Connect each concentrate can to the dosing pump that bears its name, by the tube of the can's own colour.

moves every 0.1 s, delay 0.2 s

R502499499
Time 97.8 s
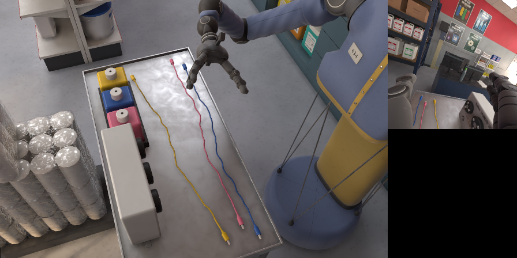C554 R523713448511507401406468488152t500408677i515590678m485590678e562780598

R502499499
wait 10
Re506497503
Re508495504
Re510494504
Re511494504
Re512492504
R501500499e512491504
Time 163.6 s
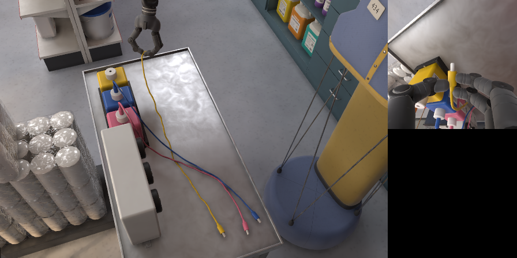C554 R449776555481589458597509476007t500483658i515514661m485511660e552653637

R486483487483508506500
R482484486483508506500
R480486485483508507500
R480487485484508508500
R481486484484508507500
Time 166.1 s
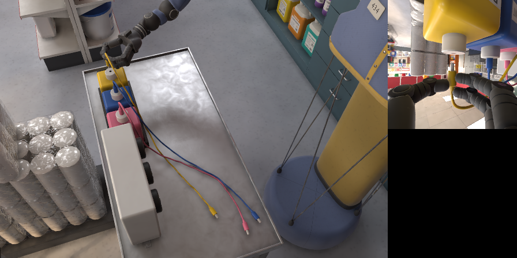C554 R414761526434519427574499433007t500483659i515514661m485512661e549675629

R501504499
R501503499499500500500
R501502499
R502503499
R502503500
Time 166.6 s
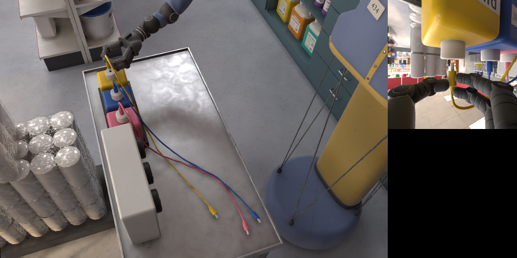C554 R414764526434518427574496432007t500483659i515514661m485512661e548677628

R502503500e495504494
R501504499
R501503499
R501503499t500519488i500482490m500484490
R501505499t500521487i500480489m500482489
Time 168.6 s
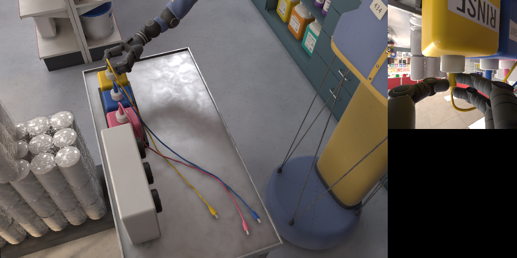C554 R414770526434518427574496433007t500483658i515515661m485511660e547681625

hold
hold
hold
R500498498
R500495498
hold
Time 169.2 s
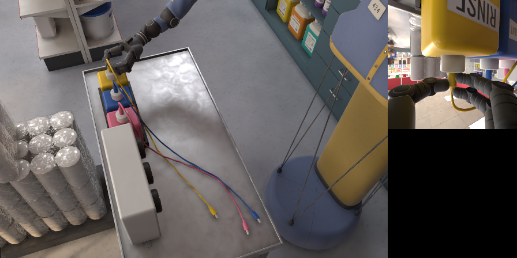C554 R415770526434518427574496432007t500483658i515515661m485511660e547680626

hold
Rt500521486i500480488m500483489
R500497498t500510493i500491493m500494494
Rt500496500i500505498m500508499
Rt500490502i500510500m500513500
Rt500489502i500510500m500513500
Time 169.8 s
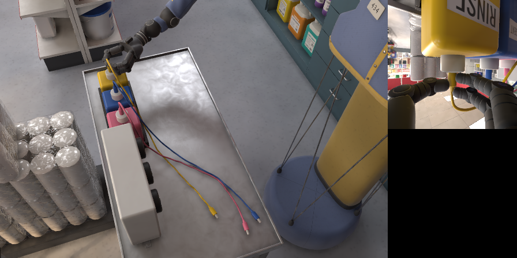C554 R415770526434518427574496432007t500483658i515515661m485512660e547680626

R502498500t500491501i500508501m500509501
R504497502t500498499i500503500m500503500
R506496505
R510495510501500500500i500499500m500499500
R515494517501499500500t500501500
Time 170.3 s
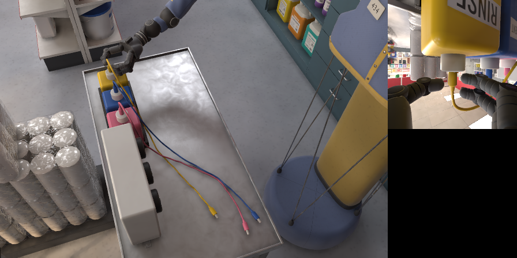C554 R415769526434518427574496432030t500473659i515525660m485525660e548680627

R521494527502498500500
R526494533502497500500
R530494534503496499500
R533494528503495499500
R532495517504495500500e515483515
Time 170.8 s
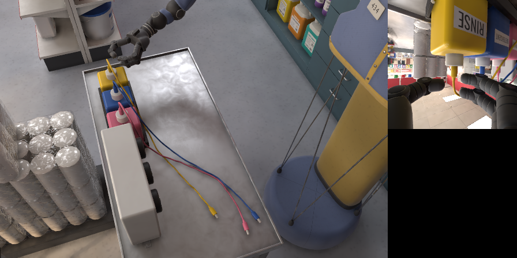C554 R425767539436520426575498434028t500474658i515525660m485525660e557672637

R531496508504495499500e511485511
R526496502504495499500
R520497501503496500500
R511498499
hold
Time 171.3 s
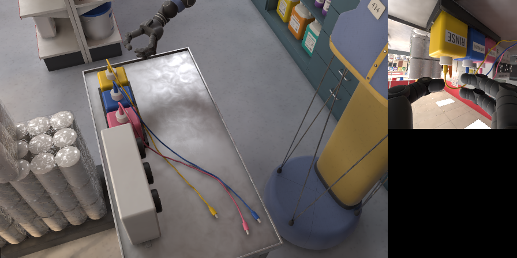C554 R440766546442527423580501441028t500474658i515525660m485524660e564663644

R502498499
hold
R503498499501499500500
R511499497502498499500
R520499495503497499500
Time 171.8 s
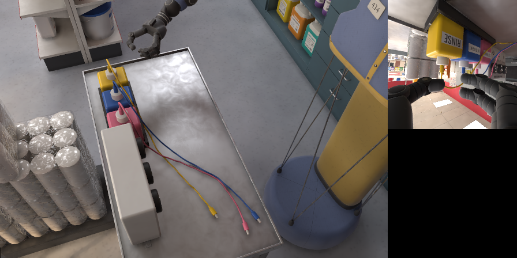C554 R442766547443527422581502442028t500474658i515525660m485524660e565663645

R529499493505495499500
R536498490506493499500
R542497487506492498500
R546497484507492498500
R547498483508491498500
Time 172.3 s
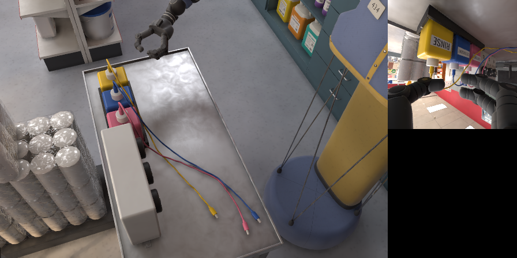C554 R456766543451534420586504449028t500474658i515525660m485524660e571657649

R548498480509490498500
R546499473508490498500
R542501467508490498500
R536503461509489498500
R532504457509490498500
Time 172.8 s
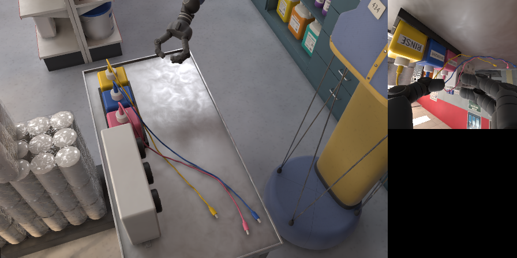C554 R478767533463546419592508462028t500474658i515525660m485524660e577652653

R530505454509490498500
R530506454509490498500
R531505453509490498500e474509484
R531504454508490498500
R532504451509490498500
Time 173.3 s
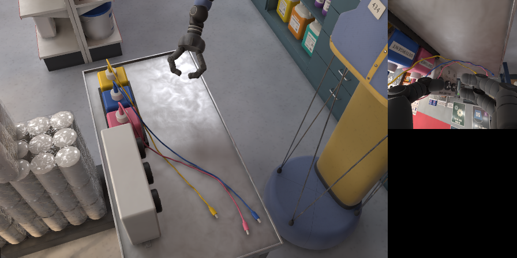C554 R497771509480561423598509482028t500474658i515525660m485524660e568657648

R532505450509490498500
R531506453509490498500
R531505453509490498500
R531505453509490498500
R531506453509491498500e460514458
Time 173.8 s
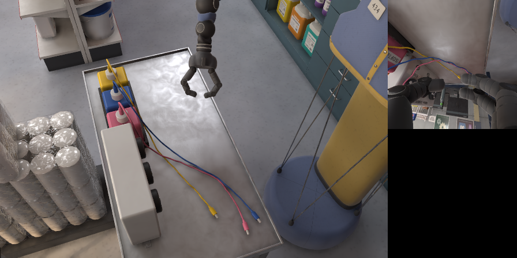C554 R513775484495572431600507501028t500474658i515525660m485524660e550665633

R531505453509491498500e459513453
R531505453509490499500e459511449
R531506454509490499500e460511444
R531506453509491498500e461510439
R529507453509491498500e464512435
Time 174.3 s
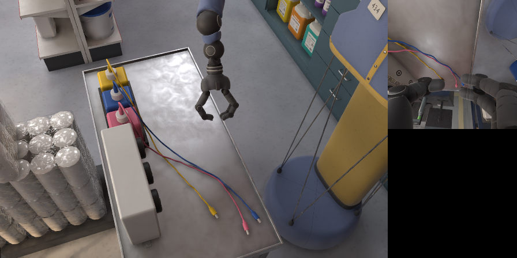C554 R528778462507581442598503517028t500474658i515525660m485524660e532671613

R526509454508491498500e468510433
R523513455507492499500e473510433
R520516456507493499500
R517518457507493499500
R516519457506493499500
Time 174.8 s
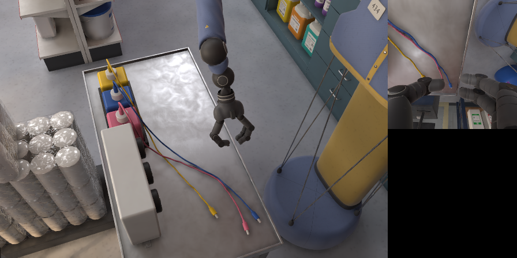C554 R543785435519589458594496534028t500474658i515525660m485524660e511678570

R516520456506493499500
R516520456506493499500e493509432
R515519457506494499500
R515519457506494500500
R516520457506493500500
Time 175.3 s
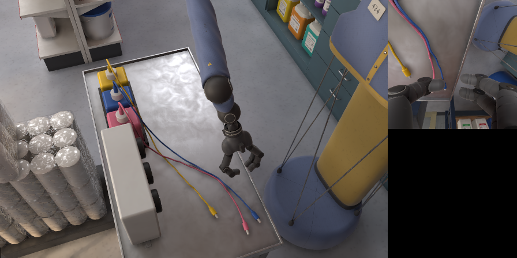C554 R550795414526592470589490545028t500474658i515525660m485524660e507683541

R515519458506493500500
R514517461506495500500
R512515467505496500500
R509510477503497500500
R506505486501498500500
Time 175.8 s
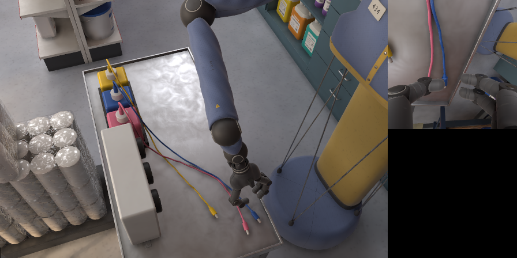C554 R558806392530594484583483553028t500474658i515525660m485524660e510689505

R503501493
R501500498
hold
hold
hold
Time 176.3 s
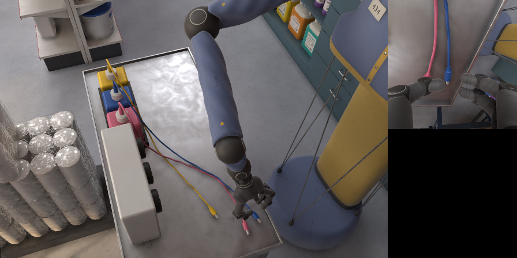C554 R560809385531594488581481555028t500474658i515525660m485524660e513690495

hold
hold
R501500500
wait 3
R500499498501501500500
R498499495501503500500
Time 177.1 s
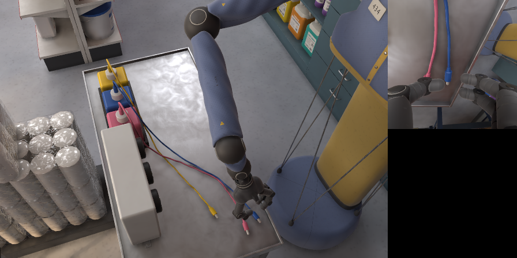C554 R560810385531594488581481555028t500474658i515525660m485524660e513690495

R495499491500506501500
R492499488500509501500e500500500
R490498485500512501500
R488498483500513501500
R489498484499512501500
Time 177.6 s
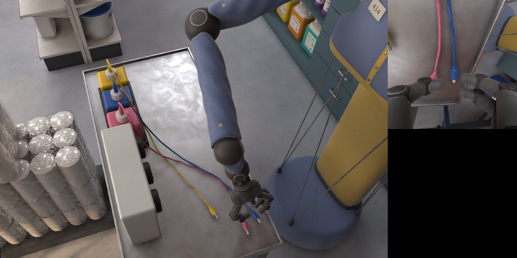C554 R557810381529595485587481546028t500474658i515525660m485524660e513691494

R491499487499510501500
R494499490500508501500
R497499493500505500500
hold
hold
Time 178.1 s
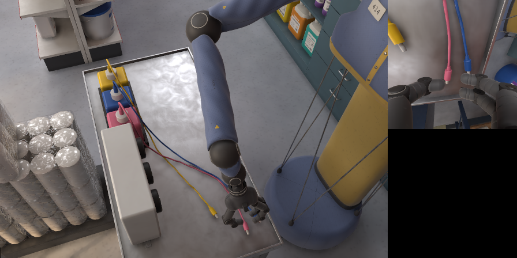C554 R551809374524595480594482529028t500474658i515525660m485524660e514693493

hold
R501502500500501501500
R501506500
R501511501
R500514501499500501500
R500514501
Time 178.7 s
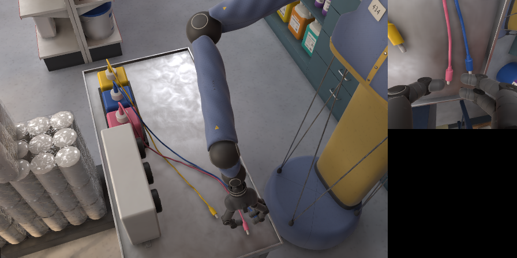C554 R551811374524595479594482528028t500474658i515525660m485524660e515694493

R501512501
R502509500
R501507499
R501505499
R501503500
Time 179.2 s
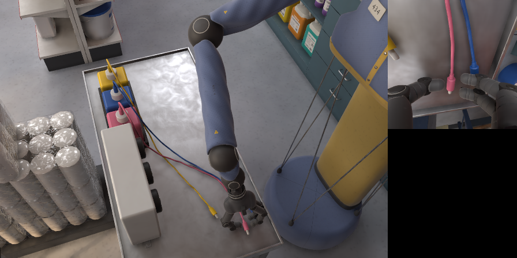C554 R551818374523595478595483528028t500474658i515525660m485524660e516698493

hold
hold
R501502501t500504500i500496500m500495500
hold
Rt500504500i500496500m500495500
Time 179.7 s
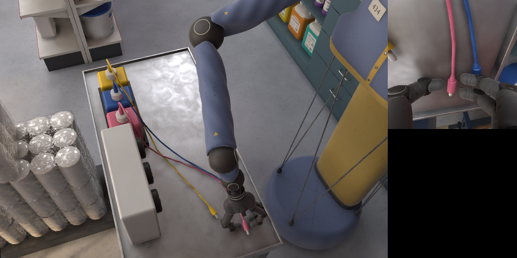C554 R551819374524595478594483528026t500475658i515524660m485524660e517698493

Rt500503500i500496500m500495500
Rt500503500i500496500m500495500
Rt500503500m500495500
Rt500503500i500496500m500495500
Rt500504500i500496500m500495500
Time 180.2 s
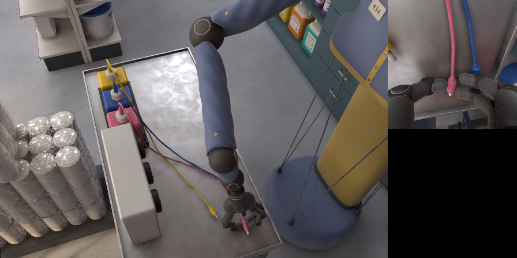C554 R551819374524595479594482528016t500480659i515521660m485516660e517698493

Rt500499500m500501500
Ri500496501
Ri500496501m500500499
hold
Ri500495500
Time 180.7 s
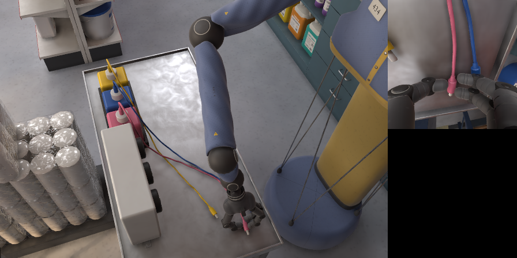C554 R551819374524595479594482528013t500480659i515518660m485515660e517698493

Ri500496500
Ri500496501
Ri500500501
R502501501t500510496i500495497m500493497
Rt500518490i500487492m500486492
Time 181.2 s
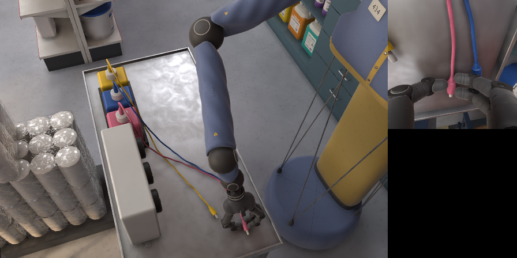C554 R551819374523595478595483528011t500480658i515512660m485515660e517699493

Rt500524484i500482488m500480488
Ri500482489
Rt500524484i500482489m500479488
hold
Ri500482489m500478488
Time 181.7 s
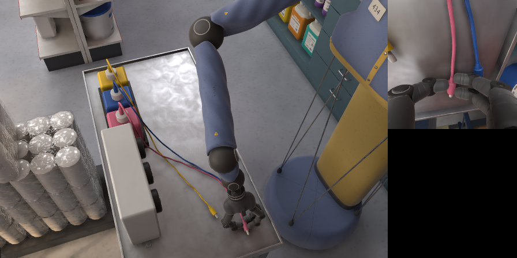C554 R551820374523595478595483528008t500482658i515511659m485515660e517699493

Rt500524484
R502498501
R502495501
R501490501500501499500i500482489
R498484502500502500500t500520487i500484491m500481489
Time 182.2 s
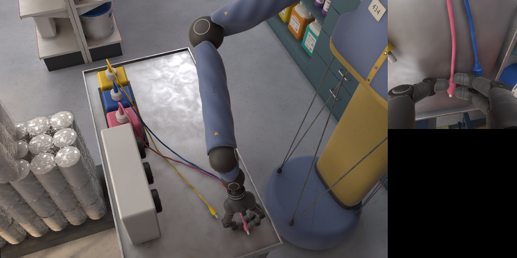C554 R551819375523595478595483528007t500483659i515511659m485515661e516698494

R494481505501505500500t500518489i500486493m500483491
R490479508501509501500
R485480513501513501500i500486492
R481481516501517502500e491490524
R478482517502518502500e492491524
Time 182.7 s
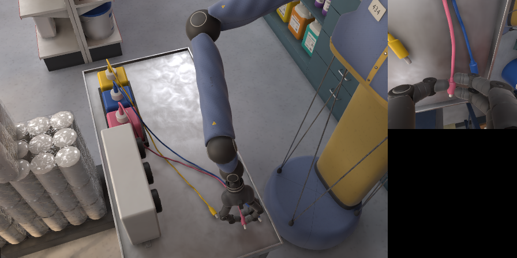C554 R546809378519595476598484515007t500483659i515511660m485515661e513695501

R478481517502519502500t500521486i500484490m500481489e494493523
R477483517502519502500t500523485i500482489m500479488
R476485516501519502500t500525482i500480487m500477486
R476490516502519502500
R474494515502519502500
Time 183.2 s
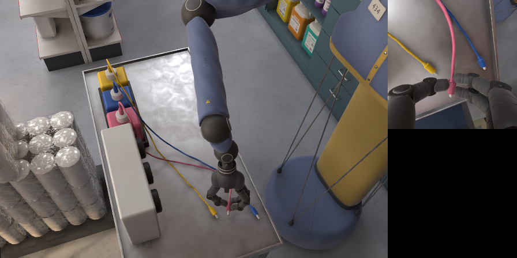C554 R533801388507596473597488480007t500483659i515511660m485515661e510691514

R473498513501519502500
R472503514502519502500
R471504514502519503500
R471504514502519503500
R471505514501519502500e500501507
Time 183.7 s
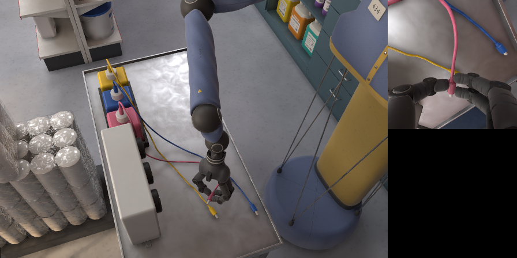C554 R517800396494597476584492447007t500483659i515511660m485515661e509691521

R471505514501519502500
R471504513502519503500
R471504513502519503500
R471505513502518502500
R471506513501517502500
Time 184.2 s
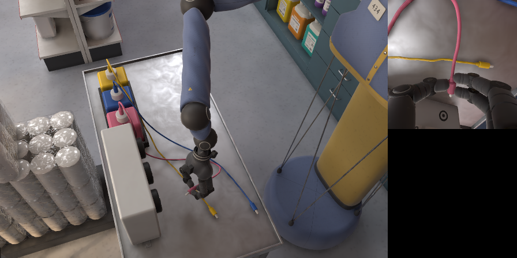C554 R502803403484597481563496423007t500483659i515511660m485515661e509692524

R471506511501515502500
R470507510501513502500t500524483i500481488m500478487
R472508508501511502500t500521486i500484490m500480489
R476508506501508502500t500520487i500484491m500481490
R482506504501505501500
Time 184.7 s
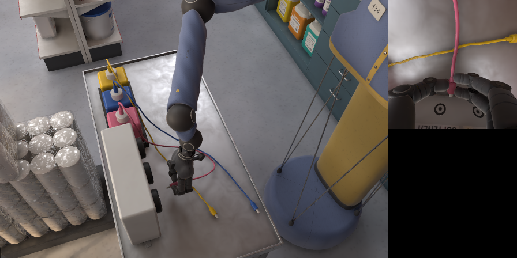C554 R484808410476597489537499407007t500483659i515511660m485515661e510694524

R488503503501503501500
R494501502t500519488i500485491m500482490e499498498
hold
hold
R501498499
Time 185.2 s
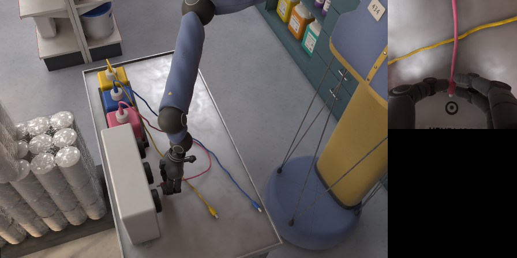C554 R477810412475596492532500405007t500483660i515511660m485515662e510694522

hold
R501499499
hold
hold
R500498499
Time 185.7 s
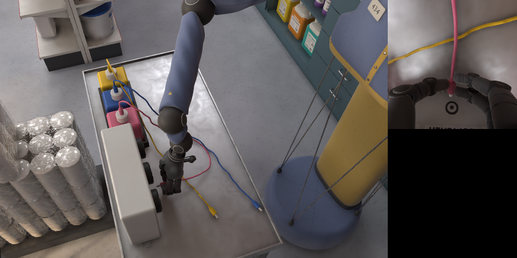C554 R477810412475596492532500405007t500483660i515511660m485515662e510694522

R498497498
R497497497
R498497497
R498497497
R498496498
R497497498
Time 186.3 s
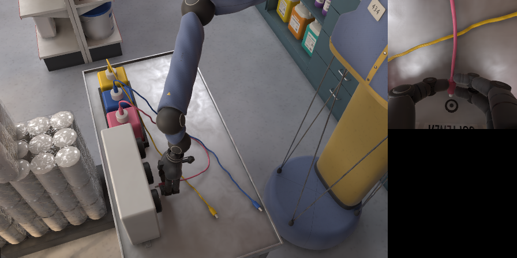C554 R476810411475596492532500405007t500483660i515511660m485515662e510693521

R497497497
R497497497
R497497497
R498497497
R498497497
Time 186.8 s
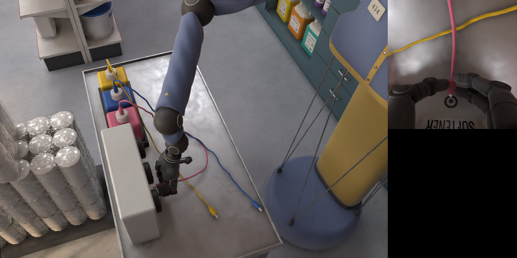C554 R473809409475596492532500405007t500483660i515511660m485515662e510693520

R497497498
R497498498
R497499498
R496499498
R496499498
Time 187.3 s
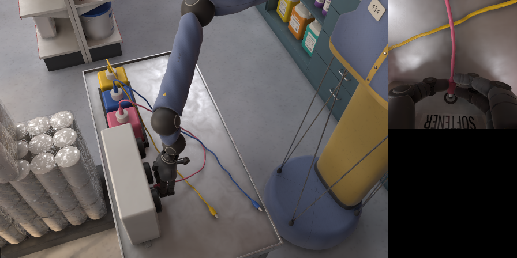C554 R471808408475596492532500405007t500483660i515511660m485515662e510692518

R496498498
R496499498
R495499498t500521486i500484490m500481489
R494499497t500523484i500482488m500479487
R493499497t500525482i500480487m500477486
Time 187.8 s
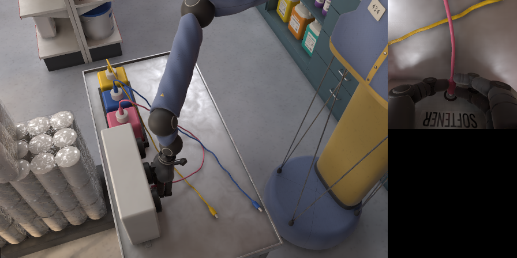C554 R469808408475596492532500405007t500483660i515511660m485515662e510692517

R494499497t500526482
R493498497
R492498496
R490498496
R489498495
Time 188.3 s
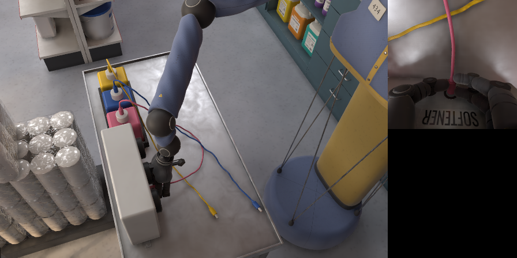C554 R467808407475596492532500405007t500483660i515510660m485515661e510692516

R490499495
R488498495
R486498494
R500500499500500500500
R500499499
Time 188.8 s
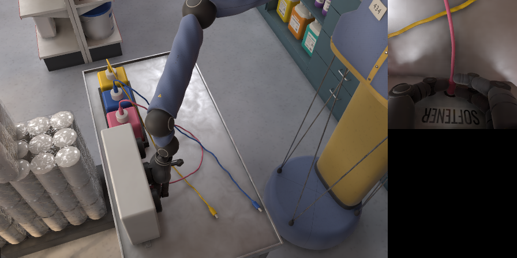C554 R466808407475596492533500406007t500483659i515510660m485515661e510692515

R500499499
hold
hold
hold
R502498499
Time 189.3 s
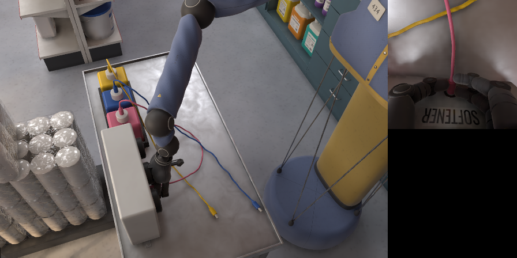C554 R466808407475596491533500405007t500483660i515510660m485515662e510692516

R504498500
hold
hold
Rt500525482
R503499499t500518488i500488492m500484490
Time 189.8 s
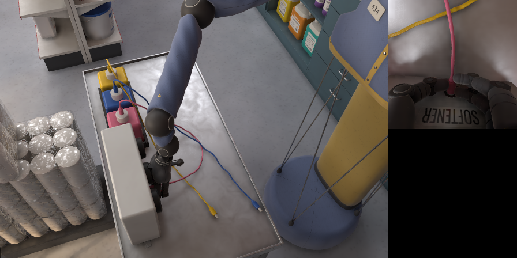C554 R467808407475596491533500405007t500483660i515510660m485515662e510692516

Rt500503496i500503497m500498495
Rt500492500i500513500m500509498
Rt500490499i500514500m500511498
R502498500t500490500i500512501m500511500
R503497501t500495500i500505501m500505501
R506494502t500499500
